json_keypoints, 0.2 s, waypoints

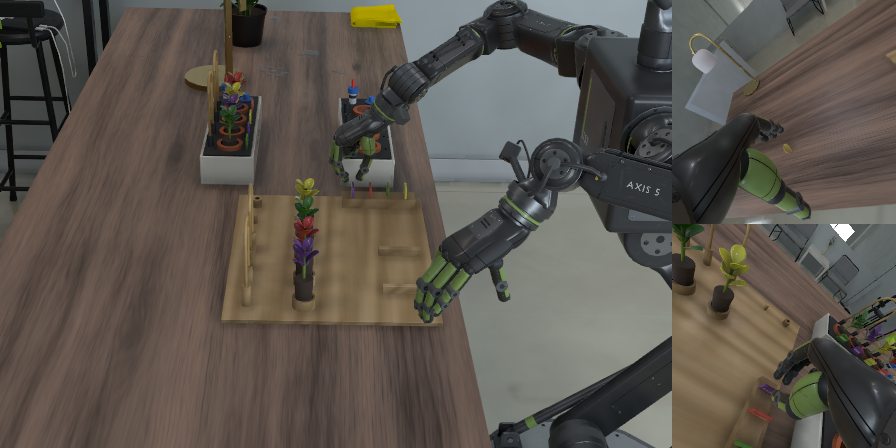R 489 -310 77, 0 -1 -100, 100 -1 0, 13, tips 15 33 124, 24 60 125, 6 61 125, -10 40 66, -21 39 60. L 368 422 258, 0 0 -100, -96 -26 0, 96, tips 15 12 123, 21 -106 124, 4 -106 125, -13 -107 122, -28 -104 102. Base. Camera 576 1563 1008, -3 -87 -49, -100 1 3
{"right": {"points": [488.8, -309.3, 196.8, 472.5, -309.8, 76.7, 505.2, -310.2, 76.8], "thumb": [15.0, 32.8, 123.9], "index": [24.0, 60.4, 125.5], "middle": [6.2, 60.5, 125.3], "ring": [-9.9, 39.9, 66.3], "little": [-21.3, 39.1, 59.7]}, "left": {"points": [367.1, 421.8, 378.0, 311.7, 406.4, 257.8, 423.6, 436.9, 258.3], "thumb": [15.1, 12.0, 123.1], "index": [21.1, -105.7, 124.2], "middle": [4.0, -106.2, 125.3], "ring": [-12.5, -106.9, 121.5], "little": [-28.1, -104.4, 102.2]}, "base": [0.0, 0.0, 0.000]}

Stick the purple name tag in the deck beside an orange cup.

{"right": {"points": [488.9, -309.1, 196.8, 472.8, -309.7, 76.8, 505.1, -310.0, 76.8], "thumb": [14.8, 33.4, 124.6], "index": [24.0, 60.5, 125.5], "middle": [6.2, 60.4, 125.3], "ring": [-9.9, 40.0, 66.6], "little": [-20.6, 38.6, 59.7]}, "left": {"points": [367.1, 421.9, 378.0, 311.8, 406.5, 257.7, 423.7, 437.1, 258.2]}, "base": [-0.1, -0.1, 0.000]}
